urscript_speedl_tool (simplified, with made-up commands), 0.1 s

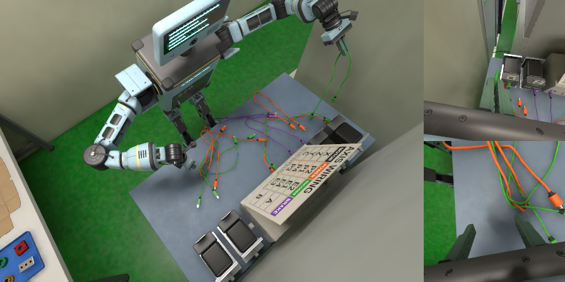R -193 1089 408, 12 98 17, 81 0 -59, 70. L 514 757 764, 57 69 -46, -74 18 -65, 4. Base. Camera 1198, -6 90 43, 100 7 0

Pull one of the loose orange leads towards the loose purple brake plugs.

right: speedl(in_tool([0.000, 0.000, 0.000, 0.00, 0.00, 0.00]), a=5)
right: rq_move(92)
left: speedl(in_tool([0.000, 0.000, 0.000, 0.00, 0.00, 0.00]), a=5)
left: rq_move(255)
set_base([0.000, 0.000, 0.00])
